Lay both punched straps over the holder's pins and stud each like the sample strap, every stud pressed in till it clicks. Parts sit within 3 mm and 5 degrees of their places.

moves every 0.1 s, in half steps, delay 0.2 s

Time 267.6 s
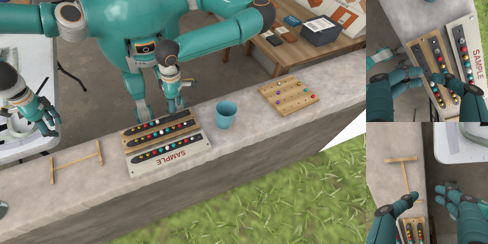C555 R391639346501600501464499593033t500475645i512524646m488524647e335566393 L494644370500600500492500400013t500516629i512485630m488485630e560583405

L598484521500510500500
L599488524500510498500
L601494526502510499500
L599496526502508500500
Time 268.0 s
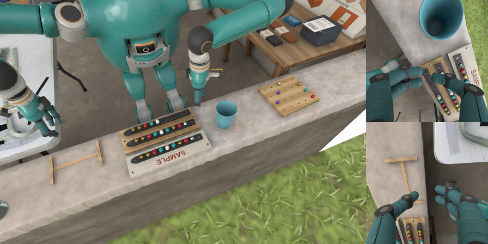C555 R391639346501600501464499593033t500475645i512524646m488524647e335567393 L515639375499600499486499401013t500516629i512485630m488485630e576580420

L599500526500508500500e538492581
L599504526500508498500e532492580
L598508528500506498500e525494576
L598510528500504500500e519492575
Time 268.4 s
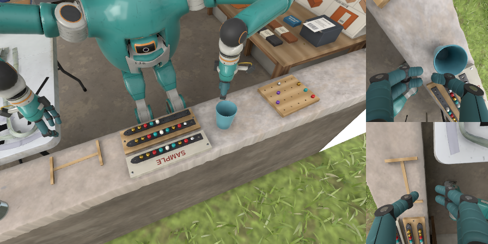C555 R391639346501600501464499593033t500475645i512524646m488524647e335566393 L538638381499600500479500402013t500516629i512485630m488485630e586579439

L598510528
L598510528500502500500
L596512527
L601514526500502498500
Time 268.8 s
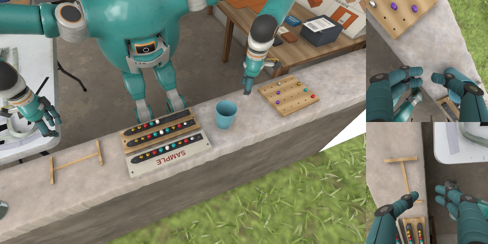C555 R391639346501600501464499593033t500475645i512524646m488524647e335567393 L560640387500600500476500403013t500516629i512485630m488485630e591577455

L601514526500504498500
L597514525
L599514524
L599516524
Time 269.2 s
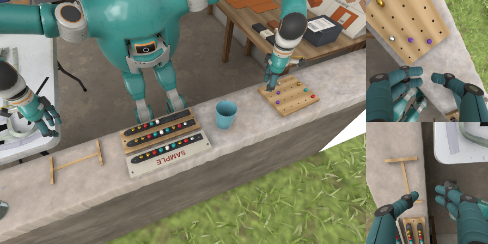C555 R391639346501600501464499593033t500475645i512524646m488524647e335567393 L582643392500600500474500403013t500516629i512485630m488485630e592577467

L596516521500502500500
L592518520
L582518518
L572518515
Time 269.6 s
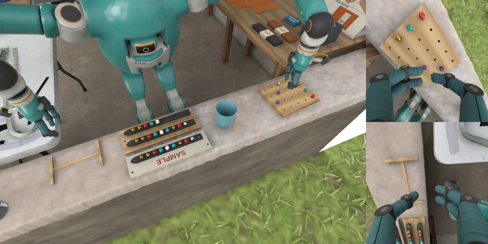C555 R391639346501600501464499593033t500475645i512524646m488524647e335567393 L604646397499600500473500404013t500516629i512485630m488485630e592578471

L563522513500502498500e500504490
L549524510
L534524506
L519524505
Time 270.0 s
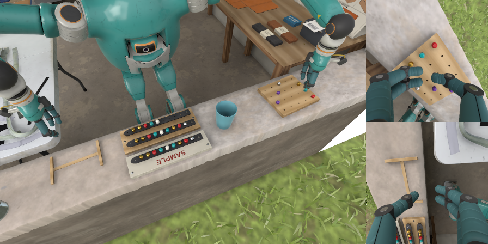C555 R391639346501600501464499593033t500475645i512524646m488524647e335567393 L621651401499600500472500404013t500516629i512485630m488485630e593579469

L510518502
L504514501
hold
hold
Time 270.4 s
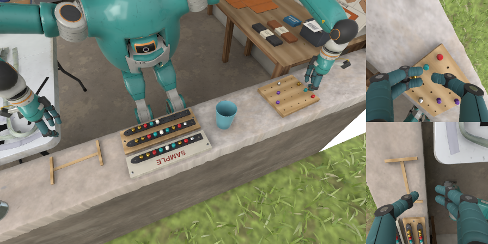C555 R391639346501600501464499593033t500475645i512524646m488524647e335566393 L626656402499600500472500404013t500516629i512485630m488485630e593581467

hold
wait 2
L500508500
L498516500
L498524501
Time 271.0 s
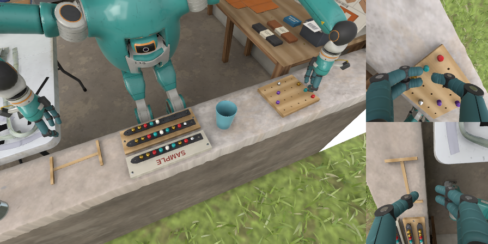C555 R391639346501600501464499593033t500475645i512524646m488524647e335566393 L626657402500600500472500404013t500516629i512485630m488485630e593582467

L500526502
L500520500
L500512500t500496500i500504500m500504500
L500508500t500495500
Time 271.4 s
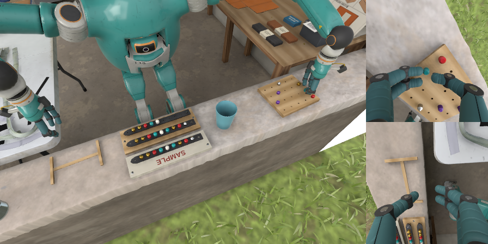C555 R391639346501600501464499593033t500475645i512524646m488524647e335566393 L626661402500600500472500404013t500516629i512485630m488485630e593583466

L500506500i500505500m500505500
Lt500496500i500505500m500505500
Li500505500m500505500
Lt500497500i500505500m500505500
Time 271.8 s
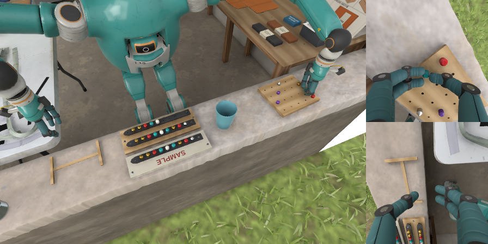C555 R391639346501600501464499593033t500475645i512524646m488524647e335566393 L626663402500600500472500404005t500512629i512489630m488489630e593584466

Lt500501500i500502500m500503500
Lt500499499i500501499m500501499
L500500498
L500494500t500497499i500502499m500502499
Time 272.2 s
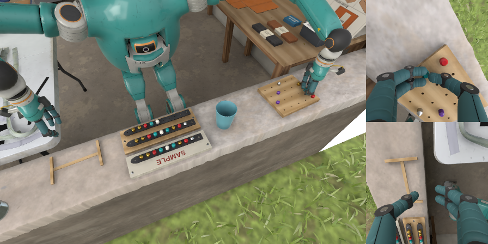C555 R391639346501600501464499593033t500475645i512524646m488524647e335566393 L626663402500600500472500404001t500511630i512492631m488492631e593584466

L498482500t500497499
L492470498
L482460496
L463454491
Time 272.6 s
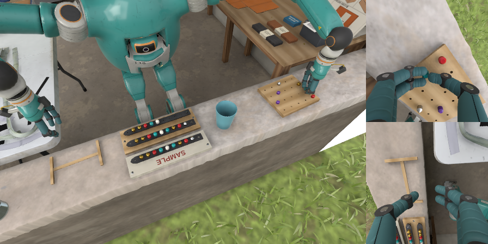C555 R391639346501600501464499593033t500475645i512524646m488524647e335566393 L625661402500600500472500404001t500510630i512492631m488491631e593583466

L440454484500498500500
L423460479
L409464478500496500500
L402470479500494500500
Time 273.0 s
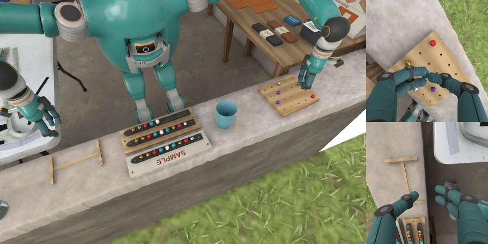C555 R391639346501600501464499593033t500475645i512524646m488524647e335566393 L615651399500600500473500404001t500510630i512492631m488491631e593579469

L400474478500494502500
L398482478500492502500
L398486478500492502500e498494475
L396488479501492502500
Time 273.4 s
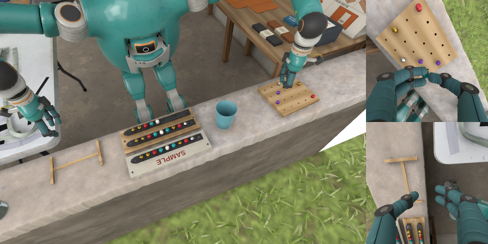C555 R391639346501600501464499593033t500475645i512524646m488524647e335566393 L593644395500600500477500403001t500510630i512492631m488492631e592577470

L398488480502490500500
L398488478500490500500
L399486476500492502500
L397488475500494502500
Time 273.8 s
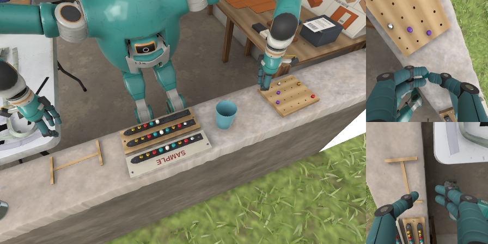C555 R391639346501600501464499593033t500475645i512524646m488524647e335567393 L570642390501600500484500401001t500510630i512492631m488492631e592577463

L397488475500494500500e487500433
L399492476502494500500e479498423
L399494474e474500420
L397500473500496502500
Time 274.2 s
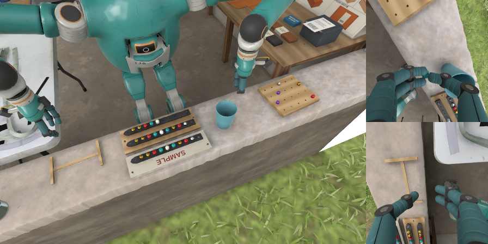C555 R391639346500600501464499593033t500475645i512524646m488524647e335567393 L547639385501600500488500401001t500510630i512492631m488492631e590578449

L397504473
L397508473500496500500
L399512474500496500500
L401520474
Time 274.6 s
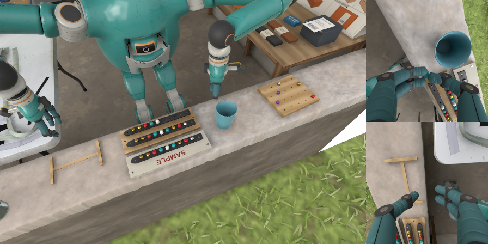C555 R391639346500600501464499593033t500475645i512524646m488524647e335567393 L525639379500600500491500400001t500510630i512492631m488492631e583579431

L403524475498498500500e436510425
L405528477e430508430
L409530476
L417532478500498502500
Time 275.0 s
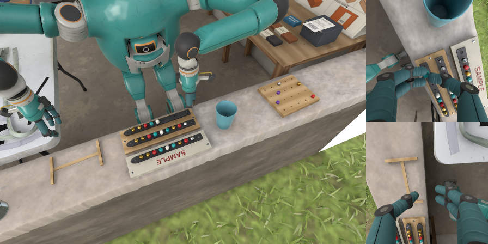C555 R391638346500600501464499593033t500475645i512524646m488524647e335566393 L502643374501600500493500400001t500510630i512492631m488492631e569582412

L429532481
L442532486
L451528488
L465526492
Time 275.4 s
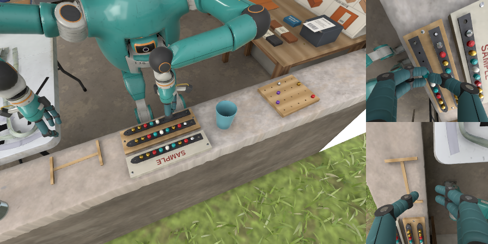C555 R391639346500600501464499593033t500475645i512524646m488524647e335566392 L485651369500600501494501400001t500510630i512492631m488492631e555586400

L477524494
L488520497
L496514499
L500506500
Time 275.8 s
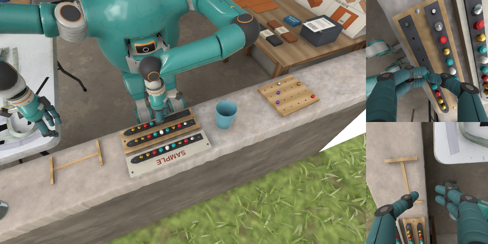C555 R391639346500600501464499593033t500475645i512524646m488524647e335566393 L478656368500600500494500400001t500510630i512492631m488492631e547590396

hold
L500500500
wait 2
L500504498
L502508499
L502510499
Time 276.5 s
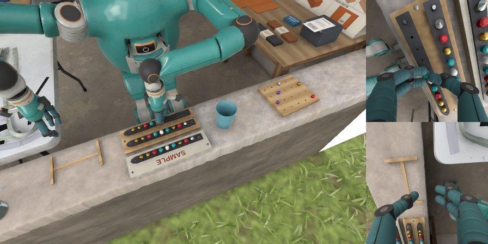C555 R391639346501600501464499593033t500475645i512524646m488524647e335566393 L478658368500600500494500400001t500510630i512492631m488492631e547591396

L500510500
L500512500
L500516500
hold
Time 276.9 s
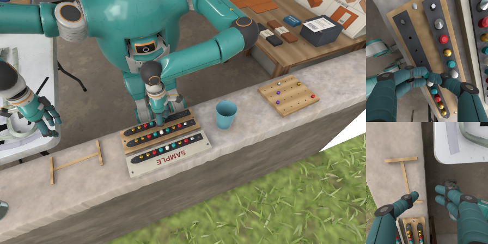C555 R391639346501600501464499593033t500475645i512524646m488524647e335566393 L478660367500600500494500400001t500510630i512492631m488492631e547592396

hold
L500514502
L500518502
L500520502
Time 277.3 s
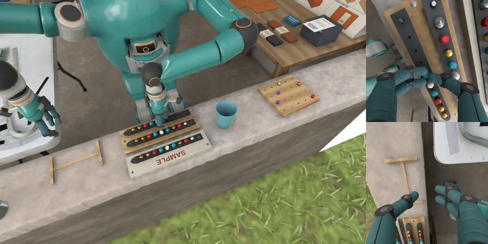C555 R391639346501600501464499593033t500475645i512524646m488524647e335566393 L478661367500600500494500400001t500511630i512492631m488492631e547593396

L500522500
hold
hold
L500510502
L500502502m500502500
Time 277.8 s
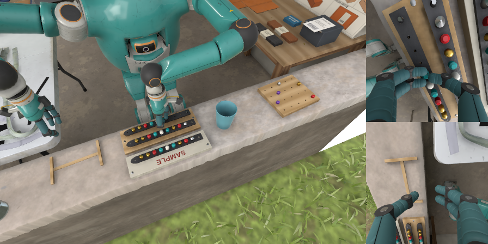C555 R391638346501600501464499593033t500475645i512524646m488524647e335566393 L478661367500600500494500400001t500511629i512492629m488492630e547594396

L500500500t500499500i500500501m500501500
Lt500503500i500496500m500496500
Lt500505500i500493500m500494500
Lm500493500
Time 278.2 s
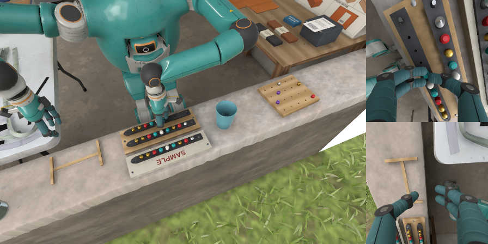C555 R391639346501600501464499593033t500475645i512524646m488524647e335566393 L478661367500600500494500400001t500511629i512492630m488492631e547593396

Lt500503500i500493501m500494501
Li500496501
Li500499500m500499500
L500498500
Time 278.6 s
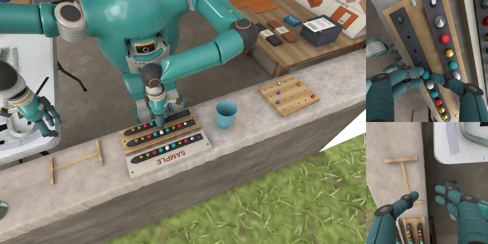C555 R391639346501600501464499593033t500475645i512524646m488524647e335566393 L478661367500600500494500400012t500515629i512486630m488485631e547594396

L500492500i500501500m500501500
L502482500
L507472504
L517464506
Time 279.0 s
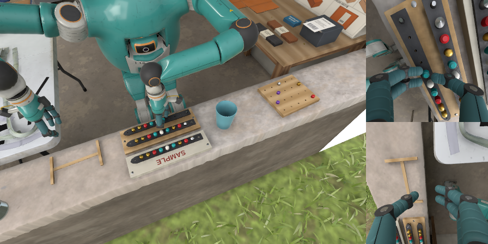C555 R391639346501600501464499593033t500475645i512524646m488524647e335566393 L478660367500600500494500400013t500516629i512485630m488485631e547593396

L536460513
L553462521500502500500
L572464527500504500500e564470542
L585466533
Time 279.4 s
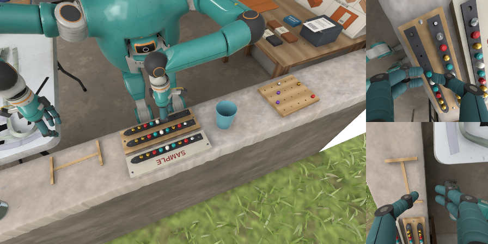C555 R391639346501600501464499593033t500475645i512524646m488524647e335566393 L484652370500600500494500400013t500516629i512485630m488485631e551589398

L591468534502502500500
L594472535502504500500
L596476535
L594478535500504498500
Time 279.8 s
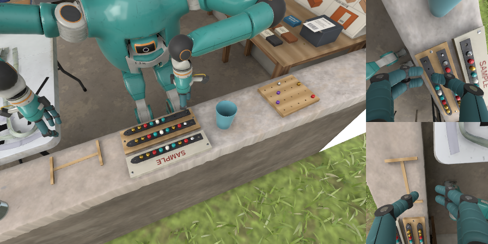C555 R391639346501600501464499593033t500475645i512524646m488524647e335567393 L503645376499600500492500400013t500516629i512485630m488485631e567583410

L594480535500504498500e557482588
L596484535502504500500e551480595
L599488534502506500500
L597494534502506500500
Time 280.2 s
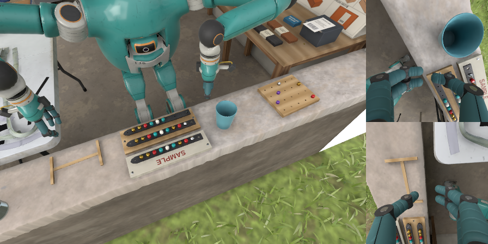C555 R391638346501600501464499593033t500475645i512524646m488524647e335566393 L524640384500600500489499401013t500516629i512485630m488485631e582580429

L597500534500506500500
L600506530500508498500
L600512528500510498500
L601518526500510500500
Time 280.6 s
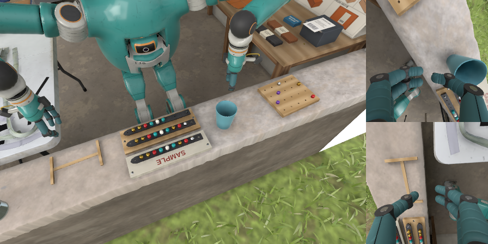C555 R391639346501600501464499593033t500475645i512524646m488524647e335566393 L546639392499600500484500401013t500516629i512485630m488485631e590577450

L602518522500508500500
L602512522500506498500
L599508524500504498500
L601506524500504500500
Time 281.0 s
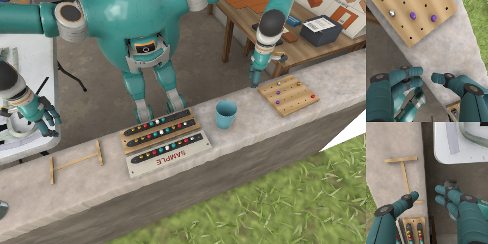C555 R391639346501600501464499593033t500475645i512524646m488524647e335566393 L569643397499600500477500403013t500516629i512485630m488485631e592576467

L601510526
L600514528500502498500
L596516527500502498500
L592518526500502498500
